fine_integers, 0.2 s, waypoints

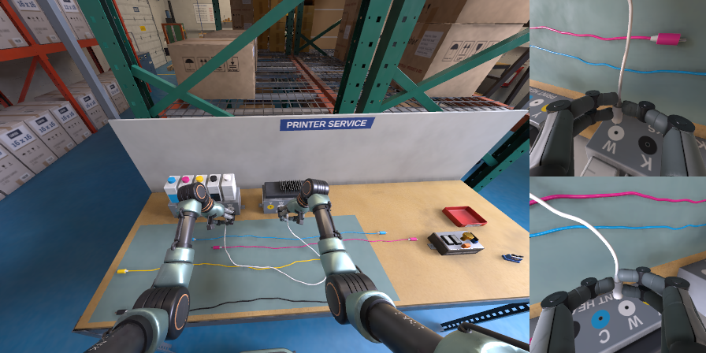R 593 -130 923, 13 34 -93, 5 94 35, 5, tips 0 -12 129, 12 8 130, -12 11 131. L 586 130 931, 12 -35 -93, 2 93 -35, 5, tips 0 13 129, 12 -7 130, -12 -12 131. Base. Camera 139 -5 1588, 75 -5 -67, -6 -100 0
59291,-13035,92337,1041,29699,5294,459,0,-1217,12856,1152,772,13002,-1151,1131,13065,58568,12972,93114,-7,29735,-5466,494,0,1262,12876,1151,-722,12997,-1151,-1162,13055,0,0,0

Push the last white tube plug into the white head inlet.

60045,-11009,92321,96,29634,5455,0,0,783,11356,1152,-1028,11802,-1151,-769,11865,58577,13029,93100,-3,29733,-5461,0,0,-373,11827,1152,681,12153,-1151,335,12190,3,-2,2
